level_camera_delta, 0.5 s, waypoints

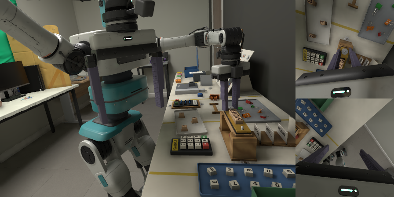R -49 137 389, 0 100 0, -88 -1 -47, 128. L 291 270 671, 0 100 0, 97 0 24, 34. Base. Camera 378, -3 29 96, 99 12 0

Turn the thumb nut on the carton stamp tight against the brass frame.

R500500500 L500500500500430500500 B500500500
